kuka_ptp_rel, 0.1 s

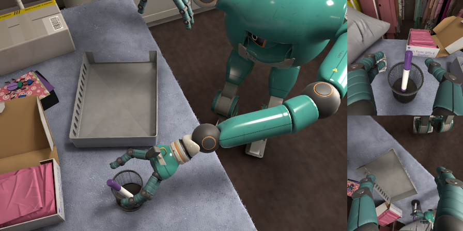R joints 53 130 20 117 -39 102 138, 329 -291 275, 0 0 -100, 0 100 0, 126, tips 0 -75 146, 12 74 147, -12 74 147. L joints 124 20 -84 49 -126 15 -48, 773 -219 127, 67 -68 -30, -71 -70 -2, 88, tips 0 53 146, 12 -53 147, -12 -52 147. Torso joints 273. Camera 1015 22 910, -50 -21 -84, -38 92 0

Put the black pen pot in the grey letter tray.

L: GRIP(111.5)
